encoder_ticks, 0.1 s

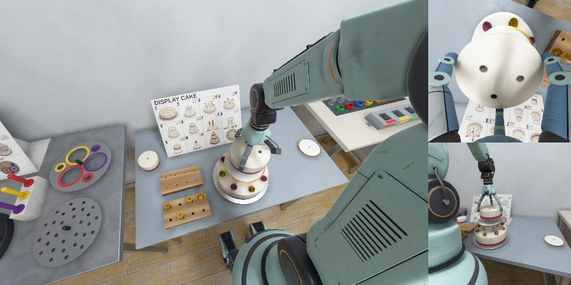R joints 5 0 130 1 41 -82, 318 -27 228, 0 0 -100, 23 97 0, 142, tips 0 -83 145, 71 41 146, -70 40 146. Torso joints 249. Base. Camera 43 191 746, 55 -15 -82, -27 -96 0
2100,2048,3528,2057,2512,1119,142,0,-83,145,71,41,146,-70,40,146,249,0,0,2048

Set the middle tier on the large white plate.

2083,2053,3546,2055,2494,1132,133,0,-72,149,56,32,151,-54,32,151,249,0,0,2048
